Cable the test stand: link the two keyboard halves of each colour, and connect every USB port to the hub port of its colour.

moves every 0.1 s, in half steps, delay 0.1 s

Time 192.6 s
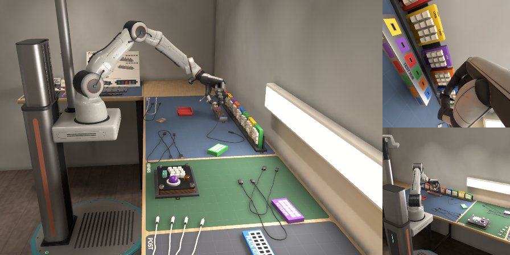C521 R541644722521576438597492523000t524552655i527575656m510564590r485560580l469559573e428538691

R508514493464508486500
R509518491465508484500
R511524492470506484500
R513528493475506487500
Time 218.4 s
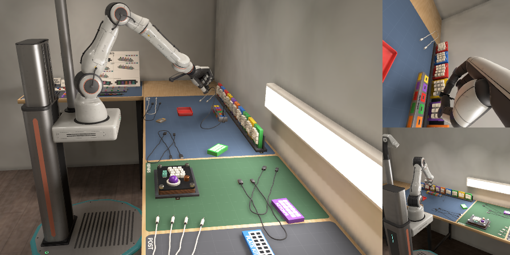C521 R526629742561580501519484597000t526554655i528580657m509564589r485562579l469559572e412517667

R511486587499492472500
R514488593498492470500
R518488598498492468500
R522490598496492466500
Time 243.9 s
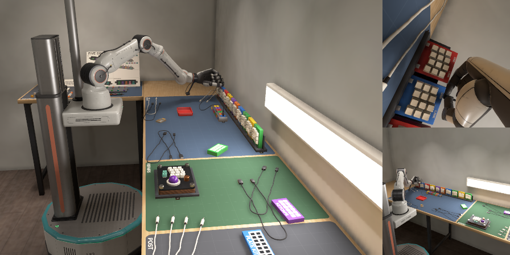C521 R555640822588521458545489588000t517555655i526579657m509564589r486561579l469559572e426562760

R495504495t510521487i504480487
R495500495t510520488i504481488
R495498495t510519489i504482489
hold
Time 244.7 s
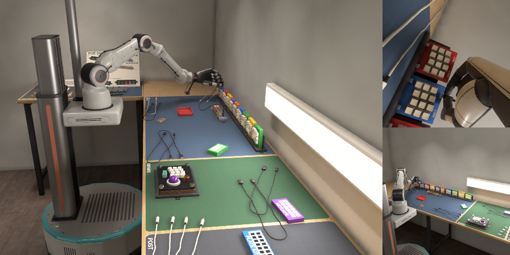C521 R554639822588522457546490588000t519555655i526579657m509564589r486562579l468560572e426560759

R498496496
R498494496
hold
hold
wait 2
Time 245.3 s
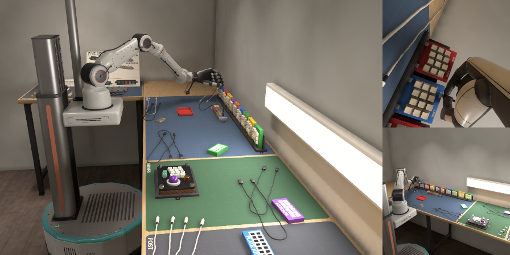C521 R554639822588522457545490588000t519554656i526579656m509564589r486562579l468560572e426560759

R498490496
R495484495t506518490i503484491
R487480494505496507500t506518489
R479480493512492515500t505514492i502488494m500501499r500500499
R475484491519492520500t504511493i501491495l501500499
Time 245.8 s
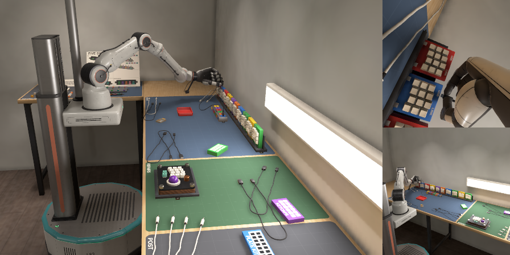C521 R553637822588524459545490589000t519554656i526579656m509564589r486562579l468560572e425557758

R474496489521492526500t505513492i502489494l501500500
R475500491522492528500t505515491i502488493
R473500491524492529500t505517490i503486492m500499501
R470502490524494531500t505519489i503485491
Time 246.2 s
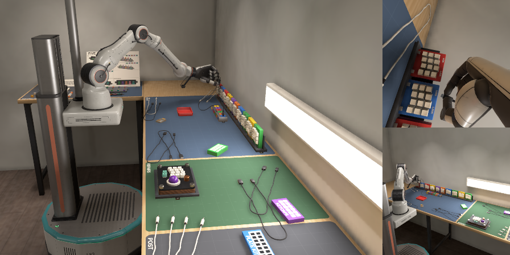C521 R548637821584544469541484590000t519554655i526578656m509565588r486561579l469560572e422545751

R470502488522496532500
R471504492522498532500t505518489
R471506492520498532500
R469508490520500534500
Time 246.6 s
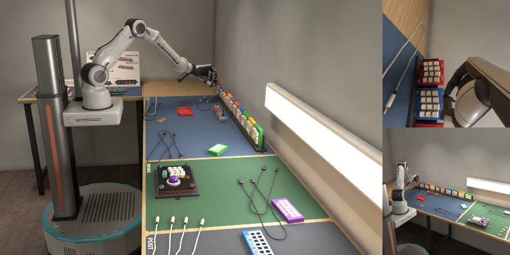C521 R541639820572567482542478588000t519554655i526578656m509564589r486561579l469560572e420538745

R469506490518502534500
R469506490516502534500
R467510490516502534500
R469510490514504535500
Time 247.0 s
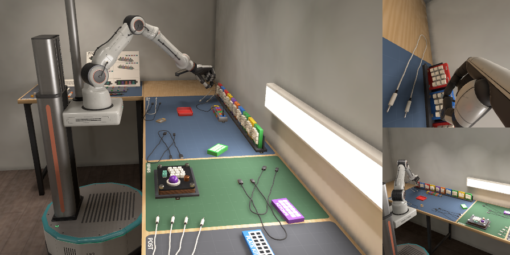C521 R533642819553584491549478585000t519554655i526578656m509564589r486561579l469560572e419534740

R469510490512506535500
R467510492510508535500
R467512490508510535500t504516491i503487493
R468512488506512535500t504517490i503486492
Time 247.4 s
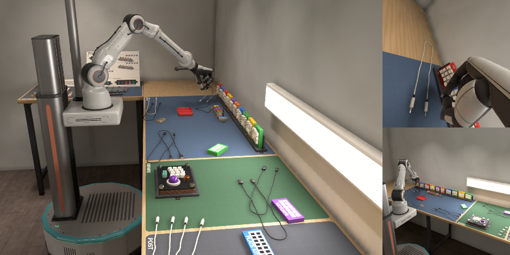C521 R524646818529596498557484580000t519554655i526578656m509564589r486561579l469560572e419532737

R467512490504512536500t504518489i502485492
R465512492502512536500t504517490i501487493
R467512492500512536500
R467514490498514534500t505518489i503485491
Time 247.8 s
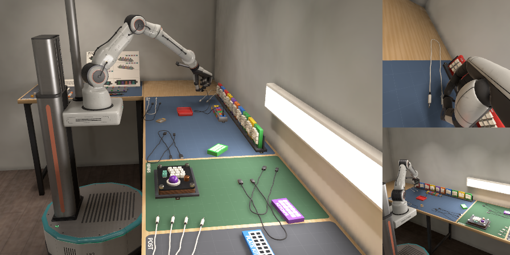C521 R516649816503600500567498574000t519554655i526578656m509564589r486561579l469560572e421533737

R469514492496516533500i502485492
R467514494494516533500
R467514492494516531500
R467514492492518529500
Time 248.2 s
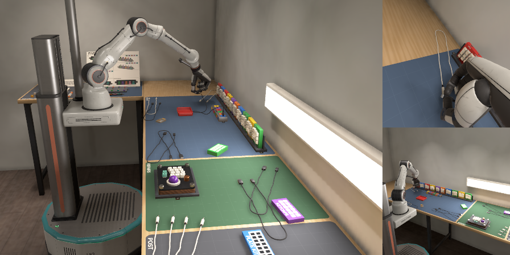C521 R507653814477597499574518565000t519554655i527578656m509564589r486561579l469560572e424537738

R467514492490518530500
R467516494487520528500
R469518492485520526500
R469520494485516522500
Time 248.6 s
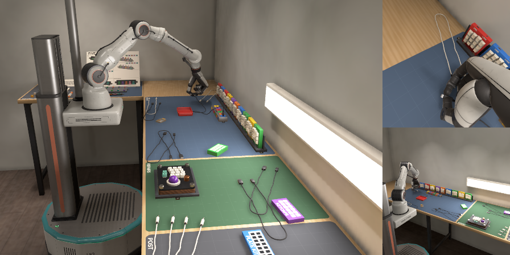C521 R499656813456590497576539552000t519554655i527578656m509564589r486561579l469560572e427541740

R473522493488510518500
R483514496493504511500
R494504497
Rt503517490i502487493
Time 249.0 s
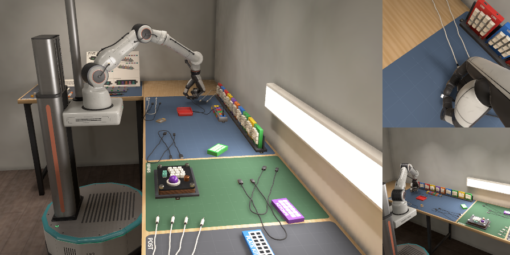C521 R493660812444583494574553541000t519554655i527578656m509564589r486561579l469560572e429546743

Rt502513492i501491495m500501499
Rt503509495i501495498
hold
Ri501494497
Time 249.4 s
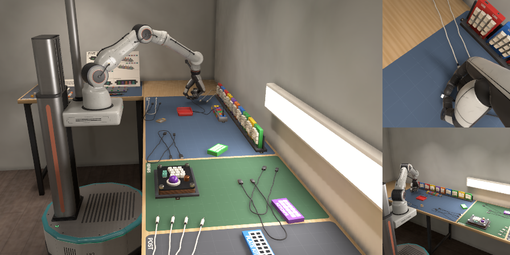C521 R493660812444583494574553541000t519554655i526578656m509565588r486561579l469560572e429546743

R498498498m500500501
hold
hold
R481504528
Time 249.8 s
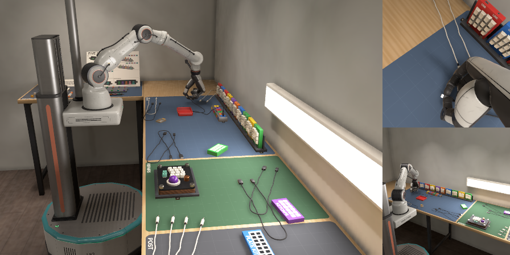C521 R493660812444583494574553541000t519554655i526578656m509565589r486561579l469560572e429546743

R465512559
R456514572t503510494i501493497
R463508563
R473508546
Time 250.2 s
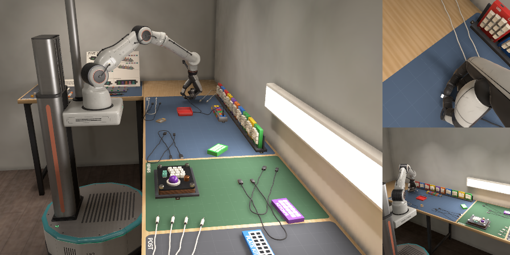C521 R487663822444583493574554541000t519554655i526578656m509565589r486561579l469560572e427548748

R483508526
R491508511t503509495i501494497
R496508502
R498508498t503511493i501493496
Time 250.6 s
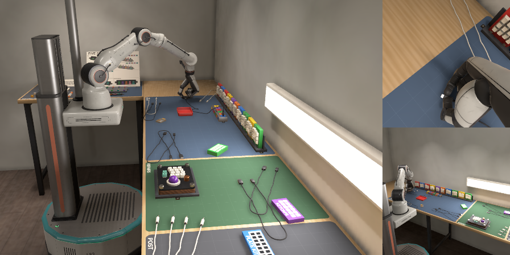C521 R484665829444583493574553541000t519553655i526578656m509565589r486561579l469560572e426551752

Rt504514493i502492496
Rt504516491i502491495
Rt504518490i502489494
Rt503514493i502491496
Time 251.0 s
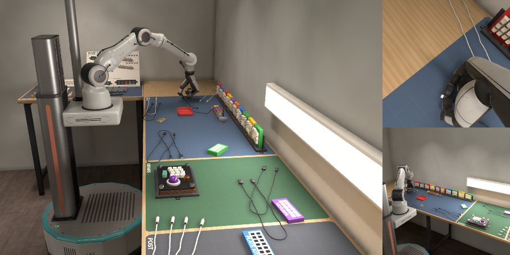C521 R484665829445583494575552541000t519552655i527577656m509565589r486561579l469560572e426551752

Rt501505498i501497499
Rt500499500i500501500
Rt500499500i499502500
Rt500498499i499504500
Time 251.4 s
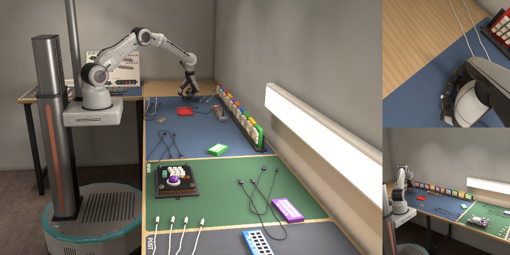C521 R484665830445583494575552541000t519552656i527576656m509565589r486561579l469560572e426551752

Rt500497500i499505501
Rt501494500i499509502m500499502r500499502l500499502
Rt503494500i498515503m500499508l501496504
Rt504496499i497517503m500499508r500497508l500498506
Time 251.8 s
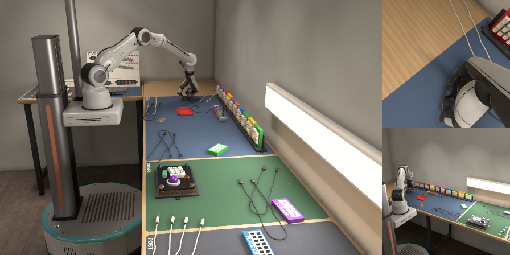C521 R484665830445583494574552541001t519548655i527577654m509564589r486561579l469560572e426551752

Ri497518504m500500507r500498505l502497505
Rt502500500i496516504m500497506r500498509l501499507
Ri497515505m500498506r500499507l501499506
R499510494t501500500i497515505m500499505r500499506l500501504
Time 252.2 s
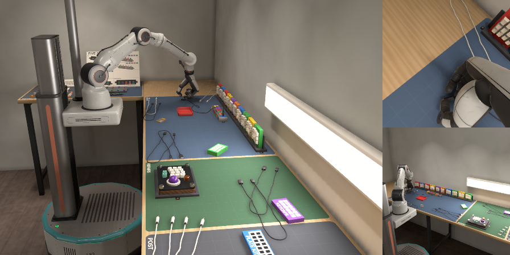C521 R483664830445584494575552542008t523544654i526585654m509562599r486558587l470555580e426550752

R499504494l501500502
R499496494i497514505m499501502
R497486494i497512504
R499478494
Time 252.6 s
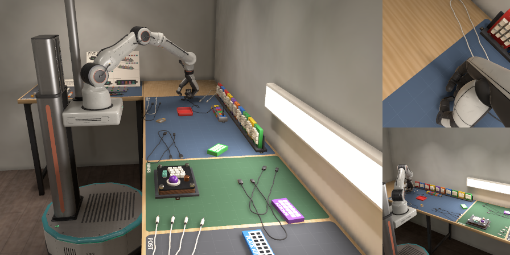C521 R484663830446584494575551542011t524544654i524592657m509561604r486557593l470555584e425549751

R500482496i499502501m500500501
Ri501492498
Ri502489497
R498498496
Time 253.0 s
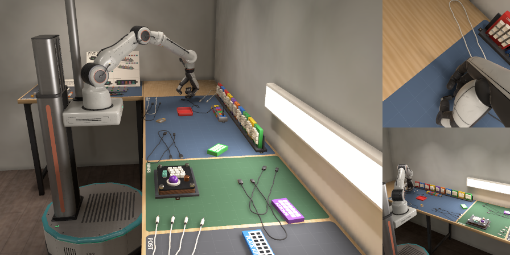C521 R484661829444583494574553541015t524544654i523598659m509562605r486557593l470555584e425549751

Ri501495499
hold
hold
R500480496502498498500
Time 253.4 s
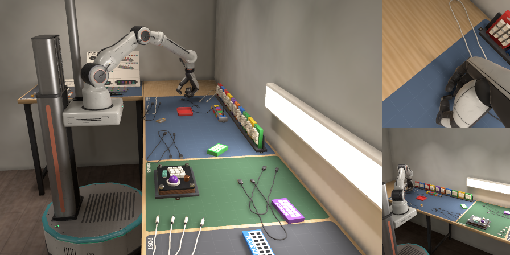C521 R483661829444583494574553541010t524544654i525590657m509562606r486557593l470555584e425549751

R503462496503494496500
R507454491509486491500
R511458489514478486500
R512466486516476484500
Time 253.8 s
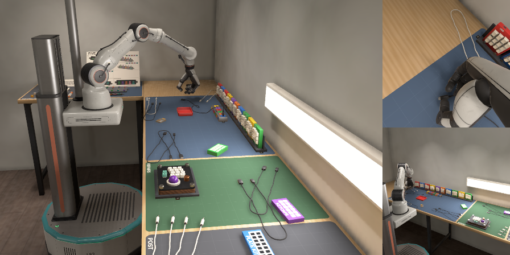C521 R485654828449586493573547549010t524544654i525590657m509562606r486557593l470555584e424545749

R513476488516474484500
R514482486516474484500
R516484486516474484500
R514488486518474484500
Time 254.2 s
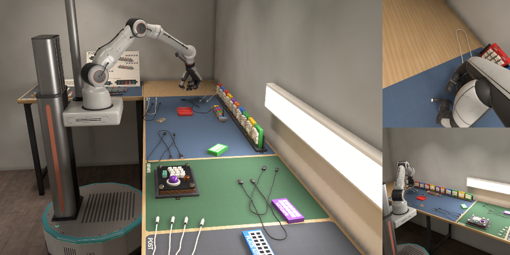C521 R489649826461592495566531568010t524544654i525590657m509562606r486557593l470555584e421538743

R512492486518476486500
R514496484516476486500
R514500486516474484500
R514506486516474484500
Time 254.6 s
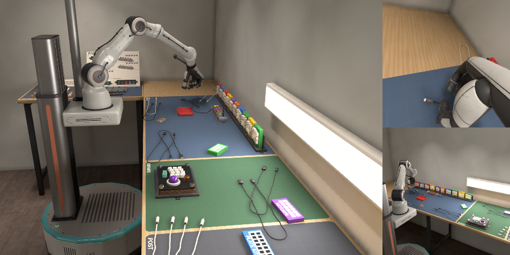C521 R493648824473596500553515583010t524544654i525590657m509562606r486557593l470555584e422535739

R512514486516476484500
R510526487513482488500
R507534491507490495500
R503524496504496498500
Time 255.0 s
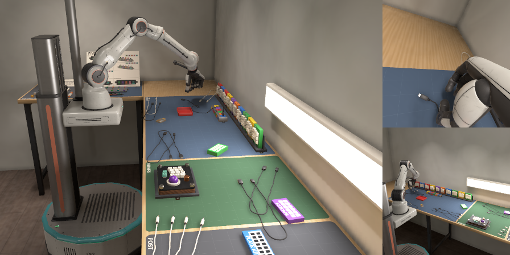C521 R496653822482598506540501592010t524544654i525590657m509562606r486557593l470555584e424536737

R500506496
hold
hold
R479510507500502500500
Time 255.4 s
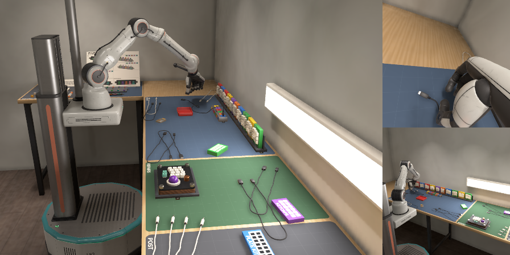C521 R497655822483598507539500592010t524544654i525590657m509562606r486557593l470555584e425537737

R460520515500502498500
R452530518498502496500
R456532518498504496500
R467536512500504496500
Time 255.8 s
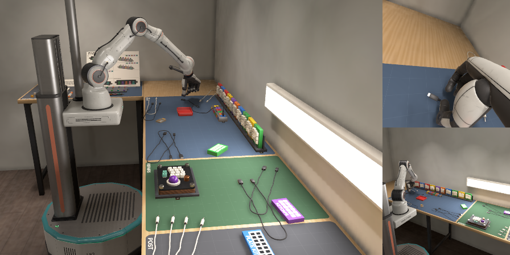C521 R489660825484599507541500591010t524544654i525590657m509562606r486557593l470555584e423536739

R480532504500502496500
R492526501
R496518500
R498512498
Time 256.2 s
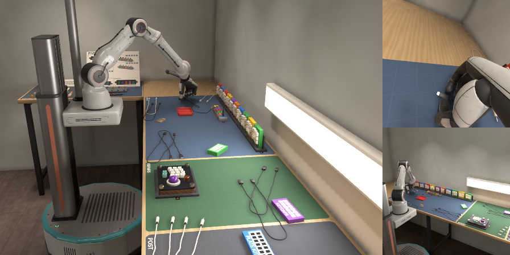C521 R486667826486599506542500591010t524544654i525590657m509562606r486557593l470555584e422537741

R498508498
hold
Ri500498499m500500499
Rt501502499i501496498m500500496r500501497l500501498
Rt501505498i501493497m500499495r500500496l501500496
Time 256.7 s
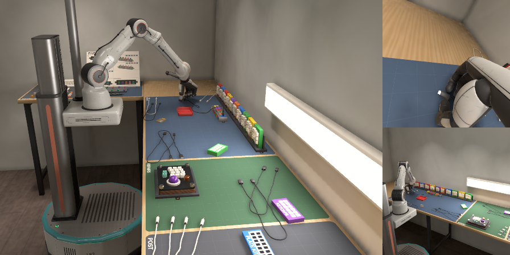C521 R486669827486599507542500591009t524544654i525588656m509562605r486557593l470555584e423538742

Rm500500495r500500496l501501496
Rt500504499i500496499m500500495r500500496l501501496
Rt500503500i500497500m500500496r500500496l501501496
Rt500503500i500497500m500500496r499501496l500501497
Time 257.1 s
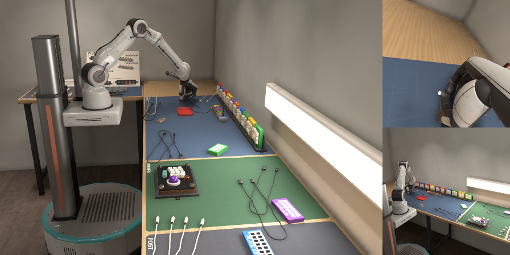C521 R486669827486599506542500591001t525550652i526582654m509561598r486557588l470557579e423538742

Rt500503500i500497500m500500496r499501496l500501497
Rt500501501i500499501m500500496r500501496l500501497
Rm500502498r500502498
Rt500502500i500499500m500501501r500502500l500500501
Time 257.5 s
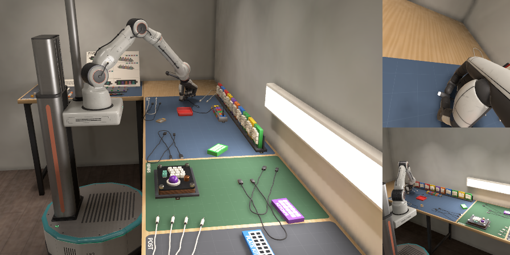C521 R486669827486599506542500591000t525551653i526580655m509561593r486558583l470558575e423538742

Ri500498500r499501502
Rm500500503l500499502
hold
R500498498t500502500i501497499m500500502r500499501l501499501
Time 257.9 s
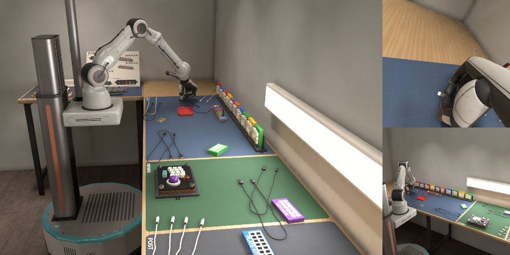C521 R486669827486599506542500591000t525551653i526580655m509562595r486559584l469558576e423538742

R500492498m500500503r500499502l501499502
R498482498m500500503r500499503
R498472498t500503499m500500503l501500502
R498466498t500504499i500497499
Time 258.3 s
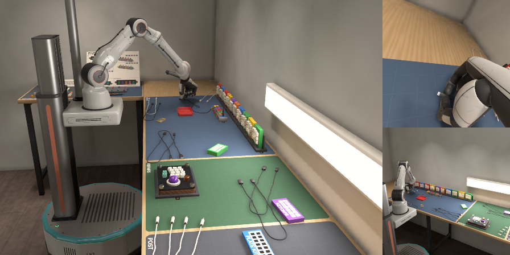C521 R486667827486599506542500591000t525552654i527579655m509562598r486558587l470556579e422537741

R498476498m500500499r500500499l501500500
Rt500505498i500496499m500500497r500501497l500501498
Rt501506497i501495498m500500496r500501496l500501497
Rt501507497i501495498m500500496r500501496l500501497
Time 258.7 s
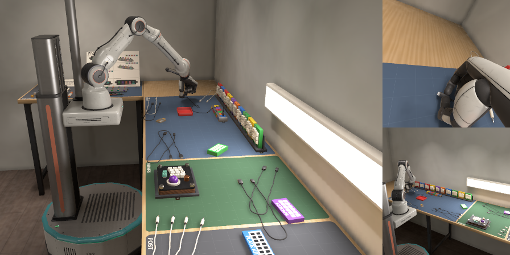C521 R486663827486599506542500591000t524552654i526578655m509562597r486559586l469557578e421535740

Ri501494498m500500496r500501496l501501497
R500494498m500501496l500501497
R502480498501500496500t501508496m500501497r500501497
R505460495501500492500
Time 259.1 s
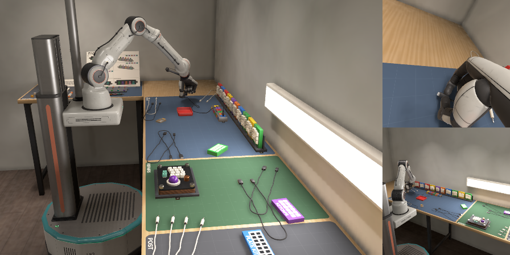C521 R486662827486599506542500591000t524552655i526578656m509563591r486560581l469559574e421535740

R513450494500498482500m500501498r499501498l500501499
R524450495496498470500t501510495i501493497
R532454498494496465500i501494497r500501499
R538458497491496463500i501493497
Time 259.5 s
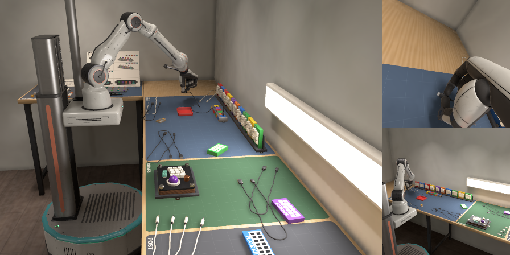C521 R491652826503600505540494591000t524552655i526578656m509564589r485561579l468560572e416530738

R542462497491498461500t502512494i502492496
R542464495491498463500t502513493i502490495
R544468495489498463500t502514492l501500500
R548470496487500463500i502489494
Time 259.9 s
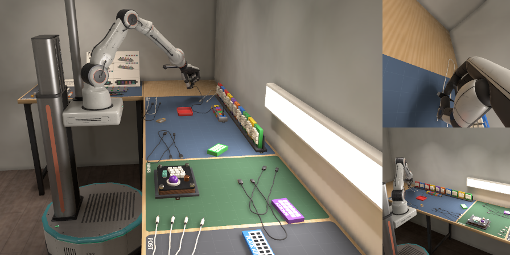C521 R502644825530595499536489593000t525552655i527578656m509564589r486561579l468560572e411526737

R546472498487500463500t502515492m500500501r499500500
R546474496486500465500t502516492i502488494
R548474496484502466500t502516491
R550474498483502464500t502517490i502487493
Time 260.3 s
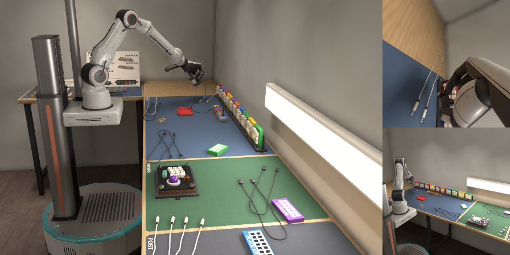C521 R515638824554584490533490594000t525552655i527578655m509564590r485561579l469560572e410526738

R550476500483504464500
R552478500482504466500
R554480499480504466500
R554482497482506466500
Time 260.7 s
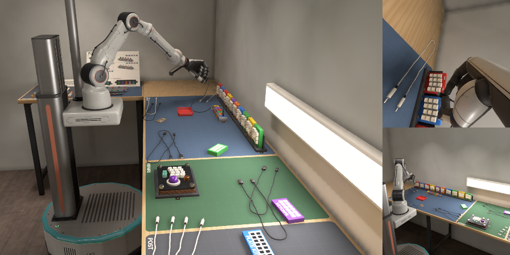C521 R527633824573565479533494594000t525552655i527578655m509564590r485561579l469560572e411530743

R554486497482508466500
R554488499480508466500
R557492501480508468500
R559496501480510468500
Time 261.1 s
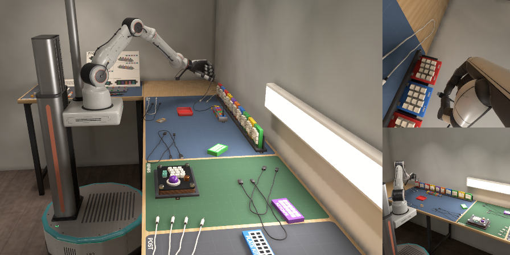C521 R540629823584542466538499593000t525552655i527578655m509564590r485561579l469560572e415537749

R556506499484510472500
R553516502487508477500
R540520501492506487500
R524520501499502494500
